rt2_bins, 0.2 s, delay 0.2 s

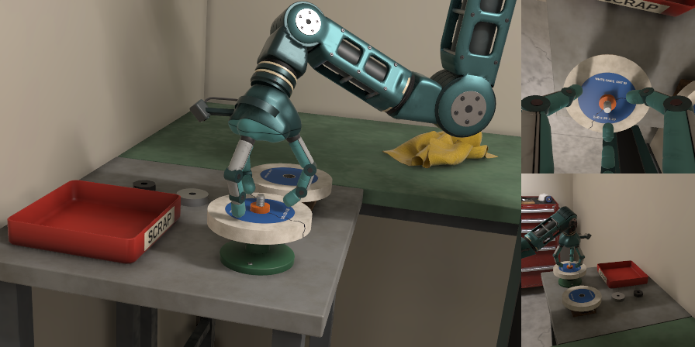R 381 97 96, 0 0 -100, -53 -85 0, 70, tips 0 -52 152, 33 19 146, -35 20 147. Base. Camera 365 1029 434, 2 -95 -31, -100 -4 6

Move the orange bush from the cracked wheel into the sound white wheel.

0 128 128 125 128 128 128 176 128 134 121 128 128 128 128 128 128 128 128 128
